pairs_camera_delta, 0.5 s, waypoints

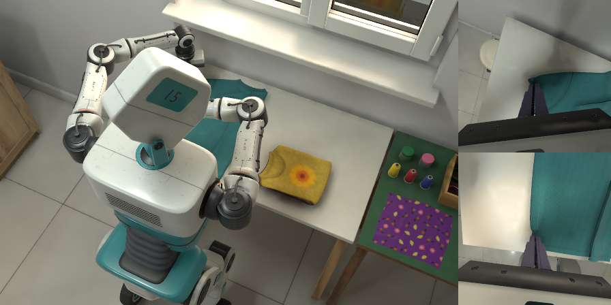R -217 -2 1794, 1 52 86, 90 36 -23, 3. L -154 -265 1954, 1 52 85, 100 -8 4, 4. Base. Camera 1541, -1 -52 -85

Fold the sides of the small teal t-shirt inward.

R: position x=+3 y=-1 z=-2 rotation rx=+0.3 ry=-1.0 rz=+0.6 | L: position x=+3 y=-3 z=-6 rotation rx=+0.9 ry=+0.3 rz=+1.6 grip=-2 | base forward=+0 left=+0 turn_left=+0.0
